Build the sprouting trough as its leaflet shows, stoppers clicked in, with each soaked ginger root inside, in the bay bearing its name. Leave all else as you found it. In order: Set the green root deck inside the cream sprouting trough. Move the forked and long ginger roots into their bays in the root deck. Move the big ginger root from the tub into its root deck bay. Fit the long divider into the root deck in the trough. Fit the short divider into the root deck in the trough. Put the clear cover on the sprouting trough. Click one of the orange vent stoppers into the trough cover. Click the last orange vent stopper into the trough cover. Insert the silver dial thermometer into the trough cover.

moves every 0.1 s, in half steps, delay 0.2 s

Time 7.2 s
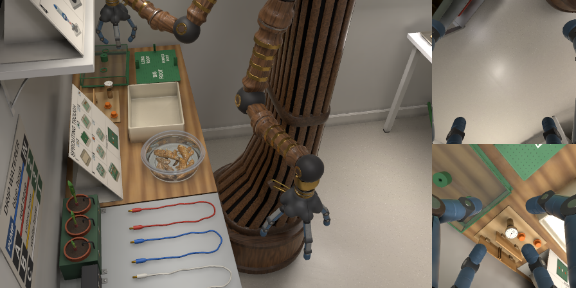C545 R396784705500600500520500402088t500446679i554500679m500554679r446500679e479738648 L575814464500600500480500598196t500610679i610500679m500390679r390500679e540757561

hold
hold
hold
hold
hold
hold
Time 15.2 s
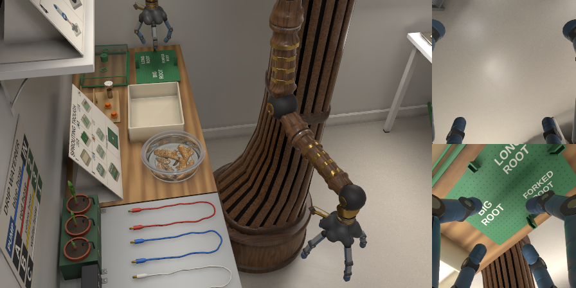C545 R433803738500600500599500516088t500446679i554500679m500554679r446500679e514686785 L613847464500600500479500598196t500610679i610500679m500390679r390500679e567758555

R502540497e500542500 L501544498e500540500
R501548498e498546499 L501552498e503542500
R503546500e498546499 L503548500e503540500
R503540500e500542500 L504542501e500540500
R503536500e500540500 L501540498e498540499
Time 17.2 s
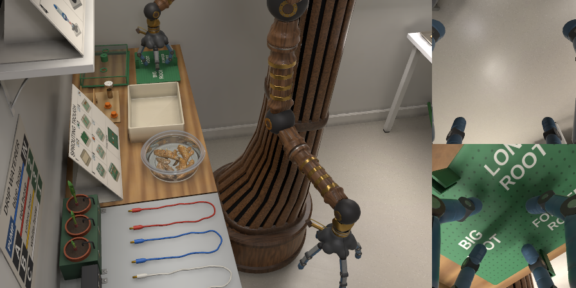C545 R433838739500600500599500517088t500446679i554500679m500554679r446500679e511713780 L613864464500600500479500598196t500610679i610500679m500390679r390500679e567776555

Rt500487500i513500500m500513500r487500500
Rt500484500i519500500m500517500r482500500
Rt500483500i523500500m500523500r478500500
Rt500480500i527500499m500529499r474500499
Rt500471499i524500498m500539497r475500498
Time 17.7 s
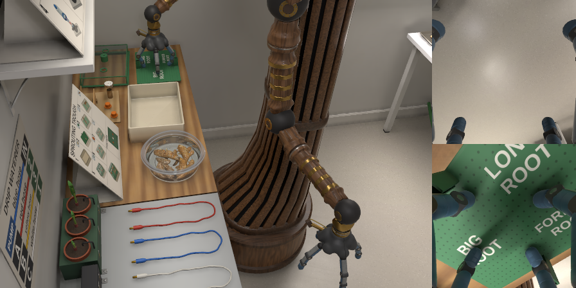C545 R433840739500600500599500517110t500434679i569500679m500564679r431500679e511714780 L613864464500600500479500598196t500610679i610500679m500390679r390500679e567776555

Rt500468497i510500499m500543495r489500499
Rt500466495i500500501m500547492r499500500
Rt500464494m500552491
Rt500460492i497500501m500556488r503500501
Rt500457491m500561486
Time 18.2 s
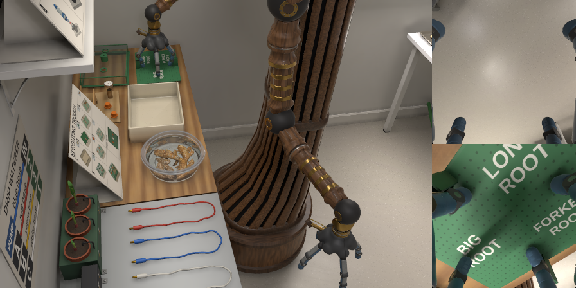C545 R434839739500600500599500516118t500428681i591500679m500565681r409500678e512713780 L613864464500600500479500598196t500610679i610500679m500390679r390500679e567776555

Rt500455489m500565483
Rt500453488m500569481
Rm500570480
hold
hold
hold
hold
hold
Rm499570480
hold
hold
hold
hold
hold
hold
hold
hold
hold
Rm499570479
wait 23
R501486498
R500466497
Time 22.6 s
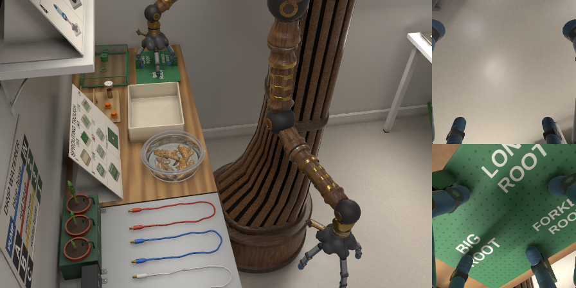C545 R434839739500600500599500516120t500426681i590500679m500565682r410500679e511713780 L613864464500600500479500598196t500610679i610500679m500390679r390500679e567776555

R499440494
R501424483
R498420458m501569479e494472511
R495424432
R493436413
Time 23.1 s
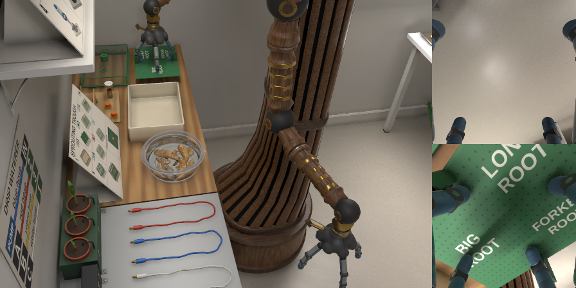C545 R433828738500600500599500517121t500426681i590500679m499566682r410500679e512707783 L613864464500600500479500598196t500610679i610500679m500390679r390500679e567776555

R492448404
R490462397
R490468397500502500500
R491474396
R490480393e438530459
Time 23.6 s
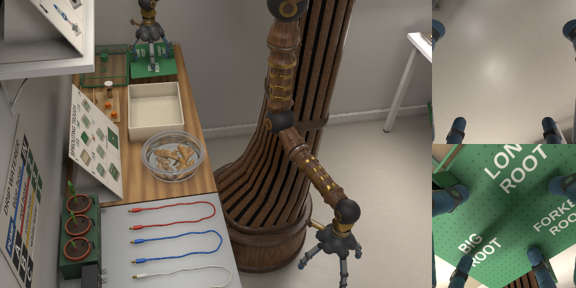C545 R431812715500600500599500516125t500425680i590500679m500569683r410500679e502706781 L613864464500600500479500598196t500610679i610500679m500390679r390500679e567776555

R492486391e436534452
R490488393e433532447
R490492393e432532441
R490496393
R492500394
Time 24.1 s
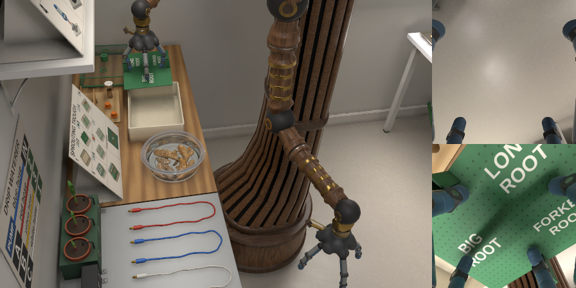C545 R427808683500600500599500515125t500425680i590500679m500569683r410500679e481716765 L613864464500600500479500598196t500610679i610500679m500390679r390500679e567776555

R493502400
R493508413
R493510431
R498512455
R499512476499502502500
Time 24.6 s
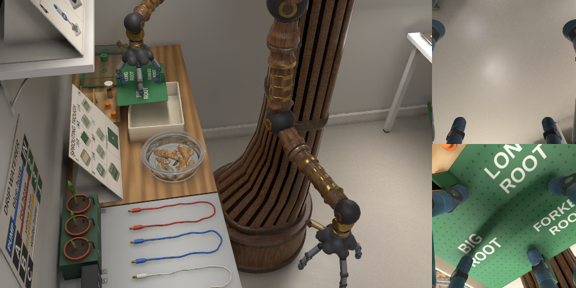C545 R424809658500600501599500515125t500424680i590500679m500569683r410500679e468722750 L613864463500600500479500598196t500610679i610500679m500390679r390500679e567776555

R500506490
hold
hold
hold
hold
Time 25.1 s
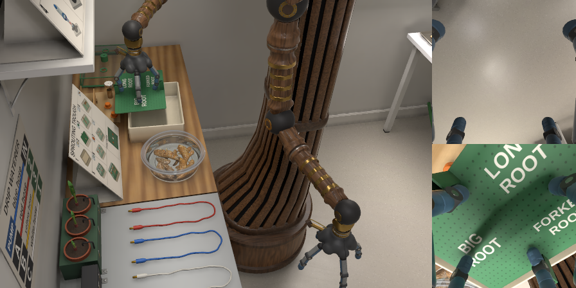C545 R423812651500600500599500514125t500424680i590500679m500569683r410500679e464724745 L613864464500600500479500598196t500610679i610500679m500390679r390500679e567776555

hold
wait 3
R517498491
R532498479
R549498464500498503500
R559498458
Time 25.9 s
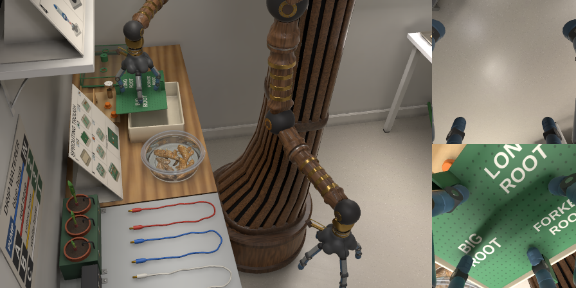C545 R426812649500600500599500514125t500424680i590500679m500569683r410500679e465725745 L613864464500600500479500598196t500610679i610500679m500390679r390500679e567776555

R559500458500500503500
R550500466
R536504477e505520484
R520508488
R509514495500500500500
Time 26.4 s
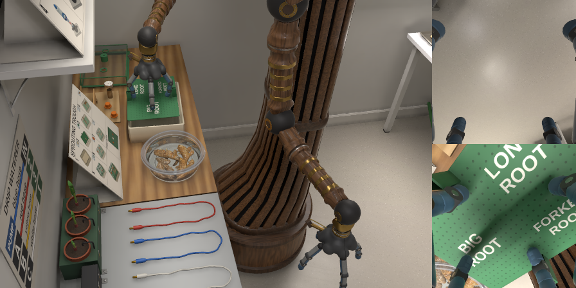C545 R439813639498600500599502515125t500424680i590500679m500569683r410500679e465730740 L613864463500600500479500598196t500610679i610500679m500390679r390500679e567776555

R504516498
R503520500
R502526501
R502538501
R502550501
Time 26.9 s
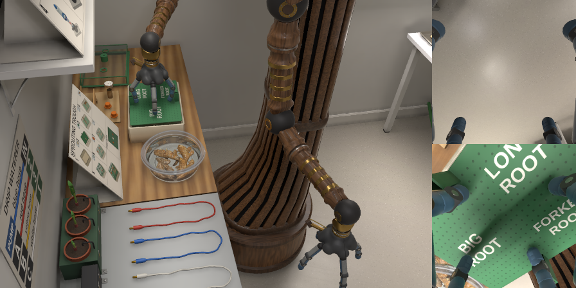C545 R441819637498600500599502515125t500424680i590500679m500569683r410500679e466733737 L613864463500600500479500598196t500610679i610500679m500390679r390500679e567776555

R502554501
R502550501
R502538501
R504528501
R503518502
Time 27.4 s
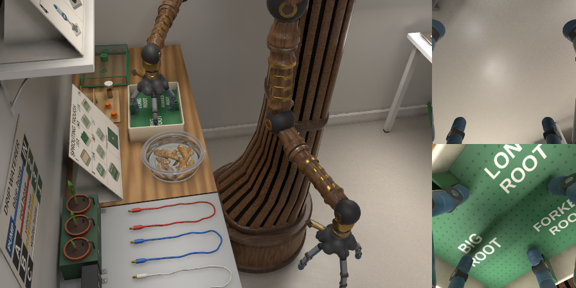C545 R441832637498600500599502515125t500424680i590500679m500569683r410500679e468737735 L613864463500600500479500598196t500610679i610500679m500390679r390500679e567776555

R502512501
R500506500
hold
R502500501500500500500
hold
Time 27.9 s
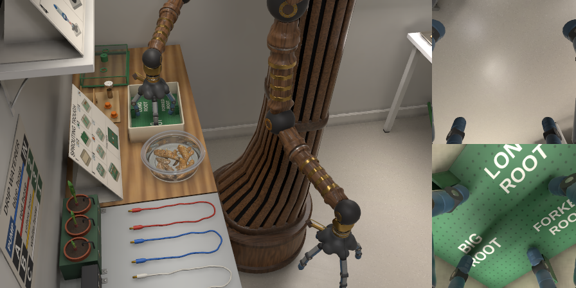C545 R441836637497600500599503515125t500424680i590500679m500569683r410500679e469738734 L613864463500600500479500598196t500610679i610500679m500390679r390500679e567776555

hold
Rt500484497i498500500m500522495r502500500
Rt500501499i493500500m500499497r508500500
Rt500508499i489500500m500489497r512500500
Rt500509499i489500500m500493498r512500500
Rt500509500i489500500m500494499r512500500
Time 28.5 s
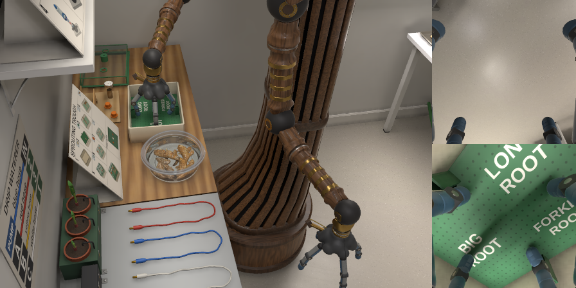C545 R441836637496600500599503515118t500427679i585500679m500564680r415500679e469738734 L613864463500600500479500598196t500610679i610500679m500390679r390500679e567776555

Rt500510500i489500500m500496499r512500500
Rt500505500i488500500r512500500
Rt500505500i488500500m500498500r512500500
Rt500504500i488500500r512500500
Rt500506499i493500499m500492499r507500499
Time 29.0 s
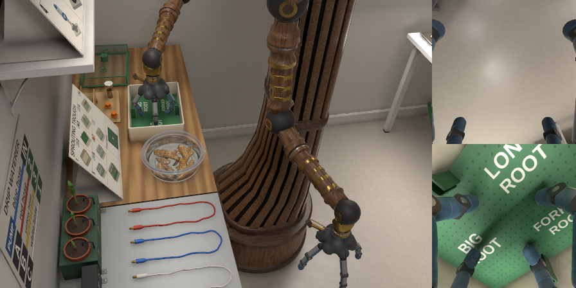C545 R441836637497600500599503515096t500441679i566500679m500557679r436500679e469738734 L613864463500600500479500598196t500610679i610500679m500390679r390500679e567776555

Rt500519495i476500494m500474493r524500494
Rt500500501i496500500m500501500r502500500
Rt500494502
hold
Rt500497500
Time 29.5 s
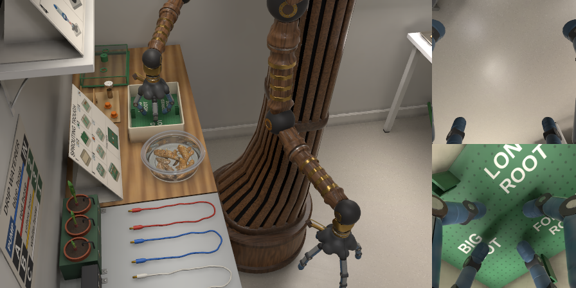C545 R441836637497600500599503515076t500450678i550500677m500546677r450500677e469738734 L613864463500600500479500598196t500610679i610500679m500390679r390500679e567776555

hold
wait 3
R500500503e506504499
hold
hold
hold
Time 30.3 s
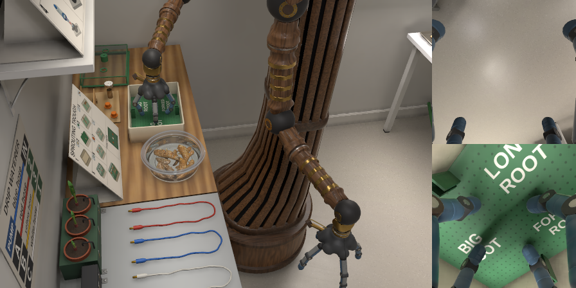C545 R441836637497600500599503515091t500444679i555500679m500555679r444500679e470739734 L613864463500600500479500598196t500610679i610500679m500390679r390500679e568776555

R502480501
R502460501
R502442501
R502430501
R505424494500498500500
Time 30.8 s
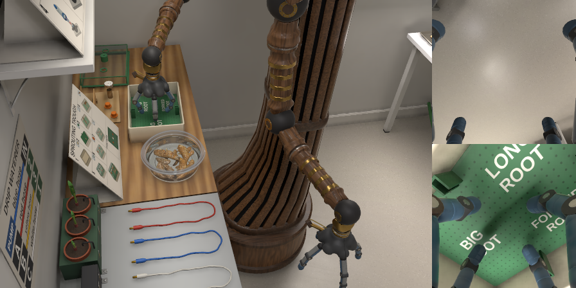C545 R441831638497600500599503515091t500444679i555500679m500555679r444500679e468736736 L613864463500600500479500598196t500610679i610500679m500390679r390500679e568776555

R506426482501496498500t500503500i497500500m500498500r503500500e479486491
R514438450501492498500t500505500i495500500m500496500r505500500
R522454418501490498500t500505500i495500500m500496500
R525468400502490497500t500505500i495500500m500496500r505500500
R526480396501488496500m500496500r504500500
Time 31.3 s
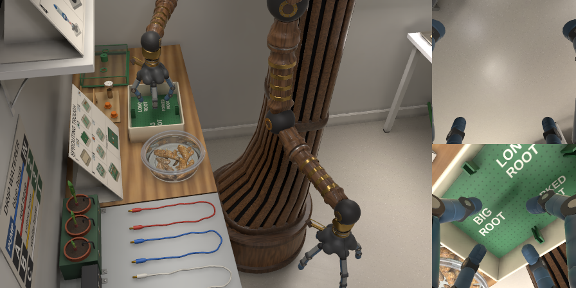C545 R443812630497600500598503519085t500448679i552500679m500553679r448500679e461733729 L613864464500600500479500598196t500610679i610500679m500390679r390500679e567776555

R526488396501488498500t500506498i492500498m500492498r508500498
R528492397500490500500t500501500i499500500m500499500r501500500
R529498398498490499500m500500501
R528502397498490499500
R527508399498490499500
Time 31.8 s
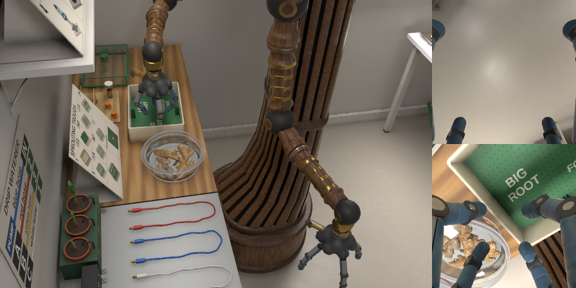C545 R449808601500600502596500529074t500453678i546500678m500547678r454500678e451736701 L613864463500600500479500598196t500610679i610500679m500390679r390500679e567776555

R525512405498490499500
R521516419498490499500
R517518437497492500500
R511518460
R505516481497498500500
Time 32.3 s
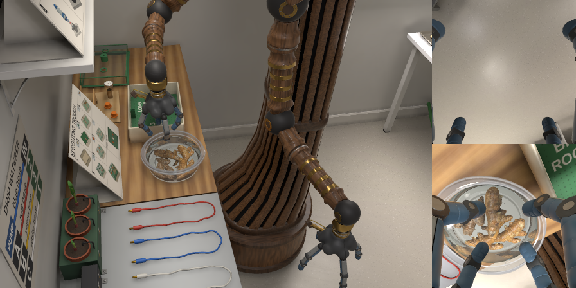C545 R456811577502600503593497537076t500452679i547500679m500548679r452500679e449736679 L613865463500600500479500598196t500610679i610500679m500390679r390500679e567776555

R501510496499498502500
hold
R500500503
hold
R503502502t500503500i498500500m500497500r502500500
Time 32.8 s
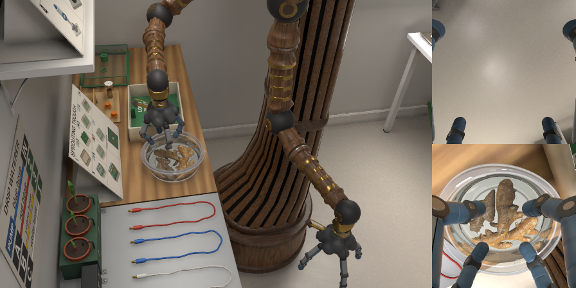C545 R457814570501600503592498540076t500452679i547500679m500548679r452500679e450736672 L613864463500600500479500598196t500610679i610500679m500390679r390500679e567776555

R509514502498496499500t500502499m500497499
R517530501498494499500t500505498i493500498m500492497r507500498
R522548502497494498500t500499500i500500501m500499500r499500500
R520560501497494498500t500502500i497500499m500497499r503500499
R512562502t500505499i494500498m500494498r506500498
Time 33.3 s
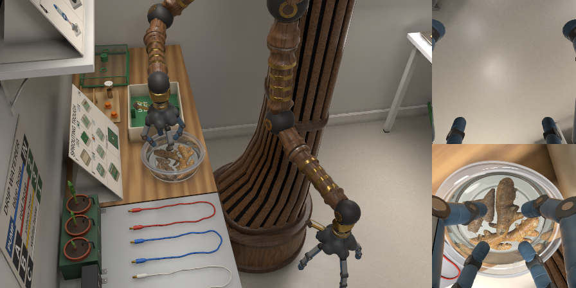C545 R459820570502600502590497543067t500456678i543500678m500543677r456500678e452739672 L613864463500600500479500598196t500610679i610500679m500390679r390500679e567776555

R506556502500498500500t500499501i499500500m500501501r499500501
R502542501t500501500i496500500m500498500r502500500
R502532501t500497501i504500502m500504502r497500502
R503524502
R502518504
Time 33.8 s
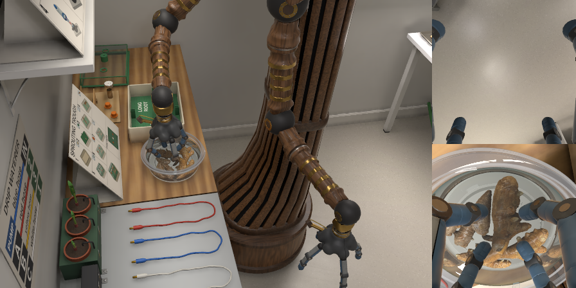C545 R461835570503600502589496545064t500457678i540500678m500541678r458500678e456743670 L613864463500600500479500598196t500610679i610500679m500390679r390500679e567776555

R500508503499500502500
hold
hold
Rt500502500i497500500m500498500
Rt500504500i495500500m500495500
